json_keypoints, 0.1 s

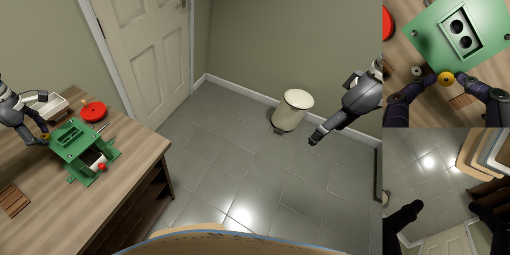R 270 -335 256, 0 0 -100, -35 94 0, 69, tips 0 -43 146, 0 42 147. L 417 371 159, 0 0 -100, -95 -31 0, 29, tips 0 24 146, 0 -22 146. Base. Camera 90 -9 571, 59 -7 -80, -13 -99 0
{"right": {"points": [270.3, -334.7, 376.2, 285.7, -376.6, 256.3, 254.8, -293.4, 256.1], "thumb": [0.0, -42.9, 145.8], "index": [0.0, 42.4, 146.8]}, "left": {"points": [417.2, 371.5, 278.9, 393.3, 363.4, 159.0, 440.3, 378.7, 158.8], "thumb": [0.0, 23.6, 146.0], "index": [0.0, -22.4, 146.2]}, "base": [0.0, 0.0, 0.000]}

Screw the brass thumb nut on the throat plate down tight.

{"right": {"points": [270.4, -334.5, 376.3, 285.7, -376.4, 256.4, 254.9, -293.4, 256.1], "index": [0.0, 42.1, 146.8]}, "left": {"points": [417.7, 371.7, 278.6, 397.7, 365.1, 158.7, 436.5, 377.4, 158.5], "thumb": [0.0, 18.6, 146.0], "index": [0.0, -18.4, 146.2]}}
